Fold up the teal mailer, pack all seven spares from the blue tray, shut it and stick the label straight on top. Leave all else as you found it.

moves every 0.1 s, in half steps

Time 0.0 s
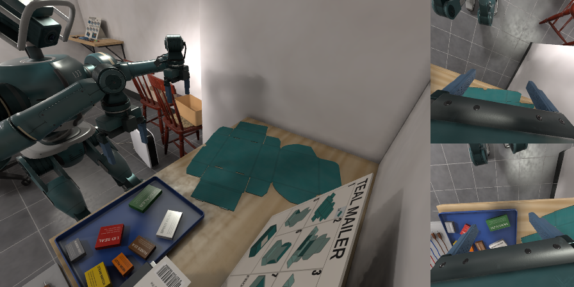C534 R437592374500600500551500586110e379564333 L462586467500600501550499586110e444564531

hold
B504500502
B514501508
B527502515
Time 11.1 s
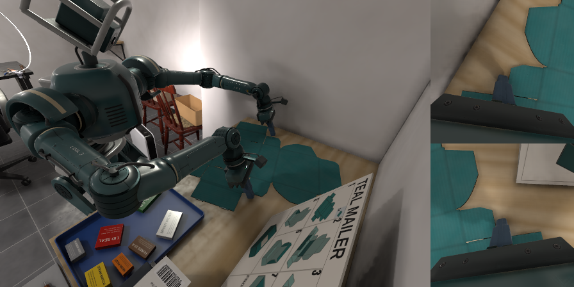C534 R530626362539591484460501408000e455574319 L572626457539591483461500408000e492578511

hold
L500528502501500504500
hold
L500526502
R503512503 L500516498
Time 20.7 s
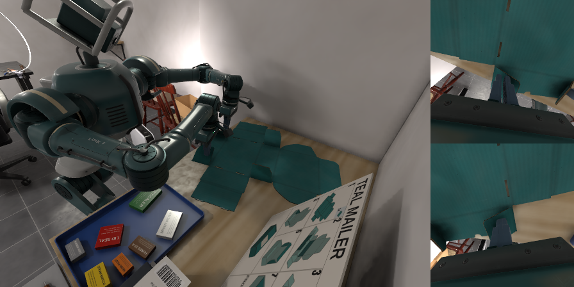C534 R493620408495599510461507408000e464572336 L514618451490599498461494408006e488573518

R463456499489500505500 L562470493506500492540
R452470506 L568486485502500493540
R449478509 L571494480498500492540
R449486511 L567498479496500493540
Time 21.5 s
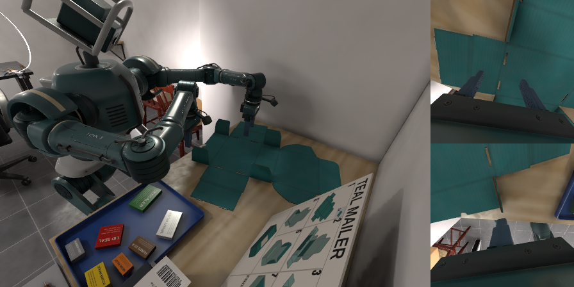C534 R475613410495600502461500408000e464568336 L540616445499600500461500408082e496571504

R495536495498500492500 L504546499
R499532494496500493500 L502538500
R500520498 L500524500
L500508500
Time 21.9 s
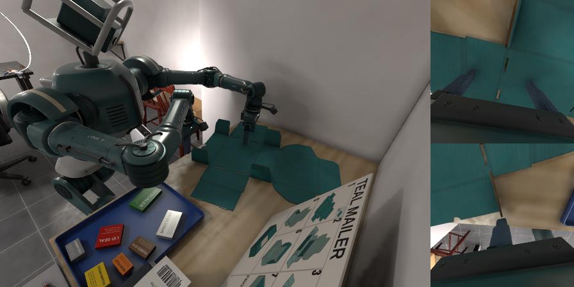C534 R474619409500600500461500408000e464570335 L541623445499600500461500408110e496574504

hold
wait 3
L498500500
hold
hold
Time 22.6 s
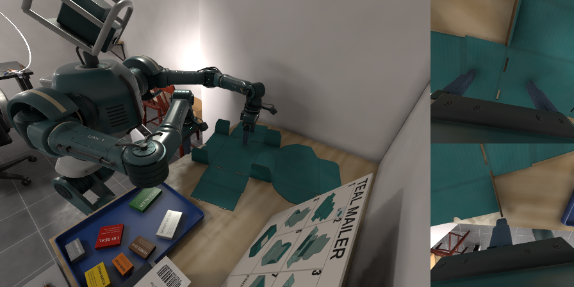C534 R474619410500600500461500408000e464570335 L540623445500600500461500408110e496574504

hold
R506500499 L500514500
R510500498500502500500 L500528502
R512500499 L500532502
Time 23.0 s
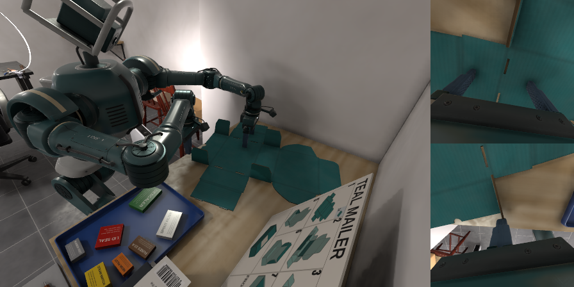C534 R475619409500600500460500408000e464570335 L540626445500600500461500408110e496576504

R510500500 L502522501
R506502500 L502524501
hold
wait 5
R504502501
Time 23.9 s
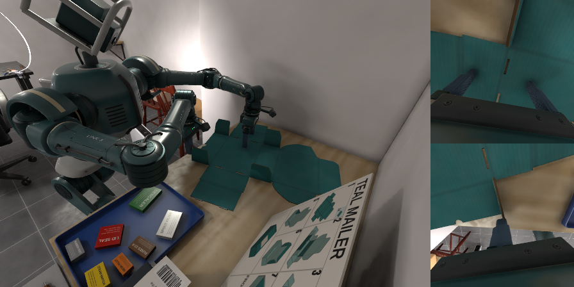C534 R476619409501600500460500408000e464570335 L540627445500600501461501408110e496576504

hold
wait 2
R504500499 L502528501
R506500499 L502532500
R511492495
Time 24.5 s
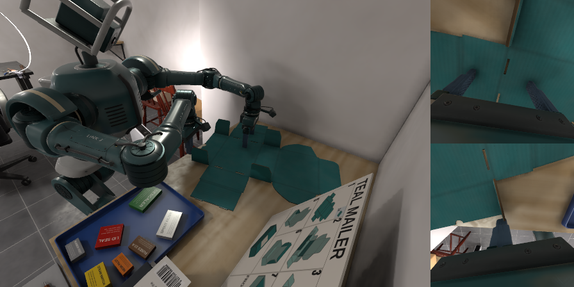C534 R477619409501600500460500408000e464570335 L541627445501600500461501408110e496576504

R515482494
R519476493
R521476493
R527474491 L500534502
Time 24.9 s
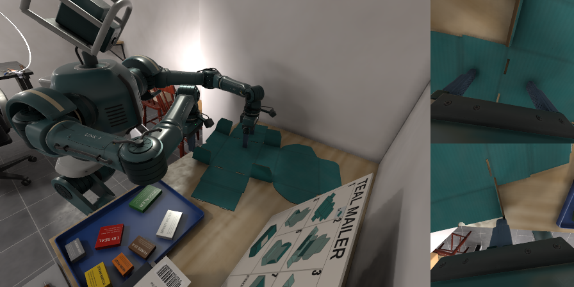C534 R479614408500600500460500408000e464568335 L541627445501600500462501408110e496576504

R534472487
R545470483
R558470477 L499534502499504502500
R567476473
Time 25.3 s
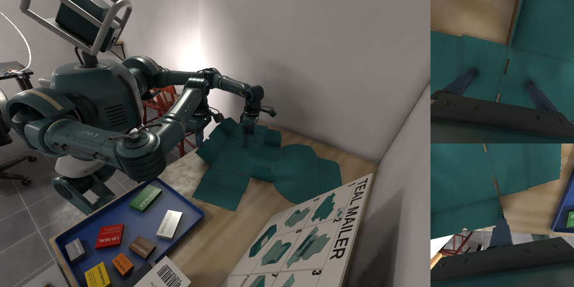C534 R487608405500600500460500408000e464564334 L541627445501600500462501407110e496576504

R569488471
R565500471
R562510474
R556518478
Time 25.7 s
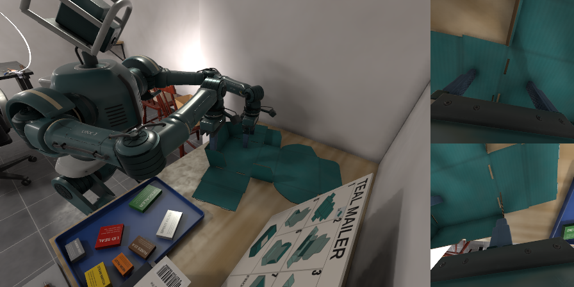C534 R499606399500600500460500408000e464563334 L541627445501600500462501407110e496576504

R547524482 L499534502499504502500
R528518489 L499532502494504491500
L499532502488504478500
L499530502485504471500
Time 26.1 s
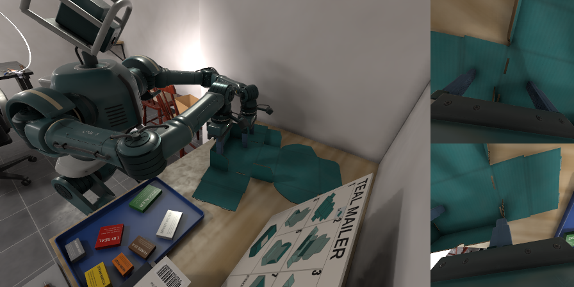C534 R505609396500600500460500408000e464564335 L541626445510599497462501408110e494576508

L499530502485504471500
L499530504485504473500
L499530504487504474500
L499532502490504486500
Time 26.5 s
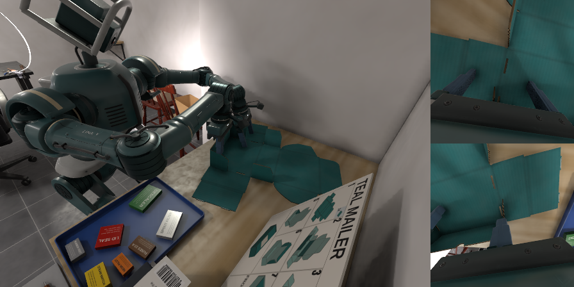C534 R505609396500600500460500408000e464564335 L541626445533593487461501408110e488577517

hold
hold
R517488494501500496500
R533470485501500489500
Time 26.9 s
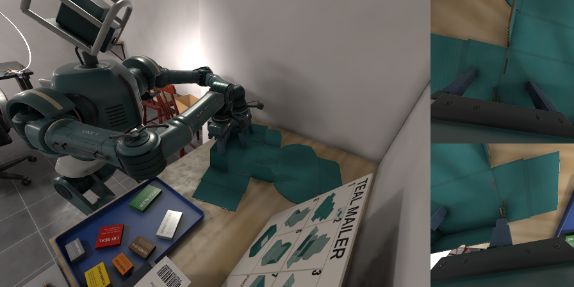C534 R507607395502600500460501408000e464564334 L541626445533594487461501408110e488577518

R566470469504500476500
R594486454506500468500
R608498444506502468500
R609502450506502474500
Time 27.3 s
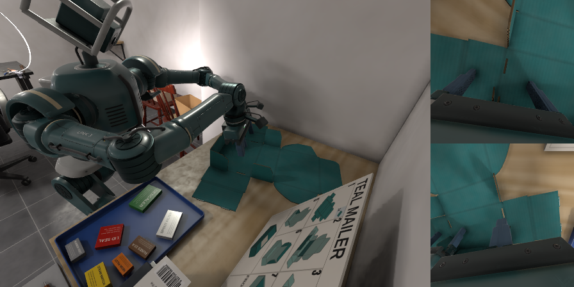C534 R526604386523597504461513409000e462562330 L541626445533593487461501408110e488577518

R607504457505500480500
R603506460507500486500
R600508463505502488500
R593512469506502490500
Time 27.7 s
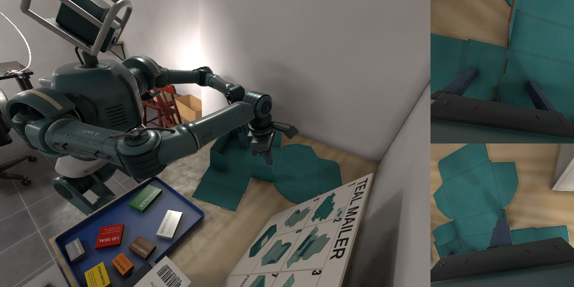C534 R547605377532594508462521410000e464563335 L541626445533593487461501408110e488577518

R571530478507500494500
R549550488506498500500
R527564500506498507500
R508566508504498509500
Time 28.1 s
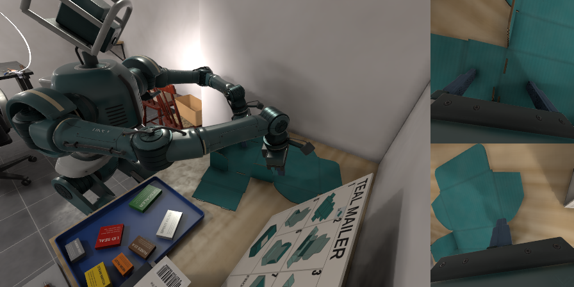C534 R556615374530594513462524411000e467567345 L541626445533593487461501408110e488577518

R492548510
R484518512
R480490511499500496500
R478476510496502493500
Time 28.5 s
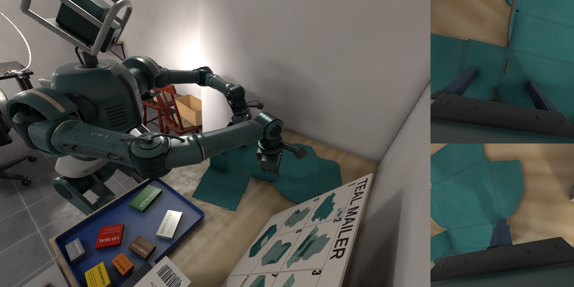C534 R552617376531594513463524410000e466570342 L541626445533594487461500408110e488577518

R478470510492502494500
R478470512486502495500
R474470513483502496500
R468468514480502495500
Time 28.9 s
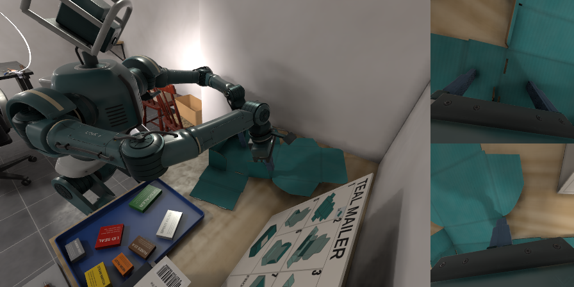C534 R546610378536593502462517409000e464566336 L540626445532593486459500409109e487577518

R461470518478502495500
R458474521476502496500 L501534506
R456484521476502496500
R454488524478500495500
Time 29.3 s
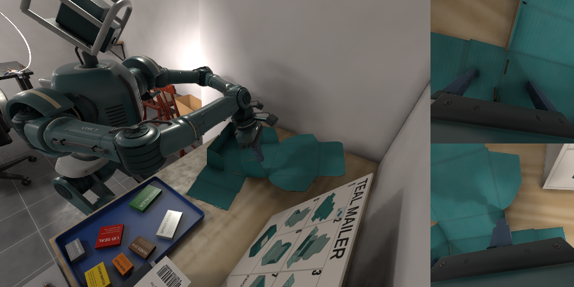C534 R537604382541590486461503408000e464560335 L540626445533593486459500409109e487577518

R452498524486500493500
R452506524492500492500
R454514522497500495500
R458522521 L501534506498496499500
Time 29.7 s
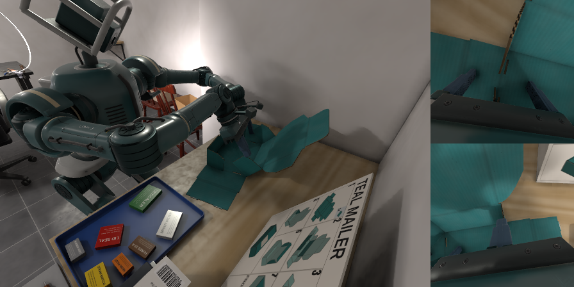C534 R529603386547586481461501408000e463558333 L540626445533593486459500409109e487577518

R463528517500500502500
R469532516
R482528509
hold
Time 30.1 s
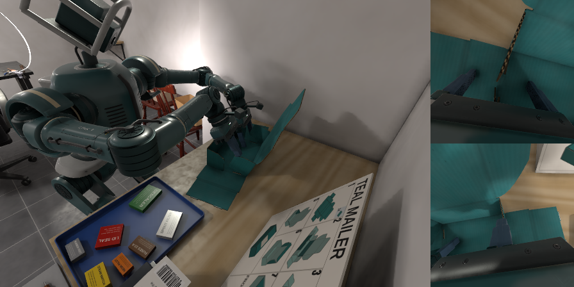C534 R522606389548585481462501408000e462559332 L540626445533593486459500409109e487577518

R504518499
hold
R504518499
R497516503
R487516507
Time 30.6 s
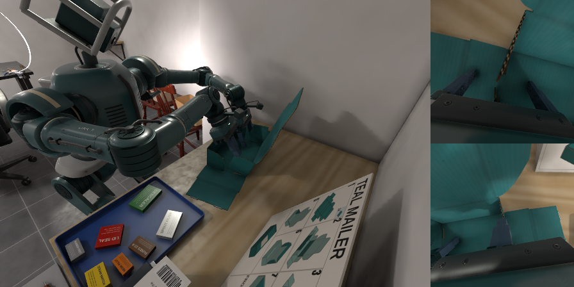C534 R521606389548586481462501408000e462560332 L540626445533593486459500409109e487577518

R484518510
R484520510
R486522510
R488522509
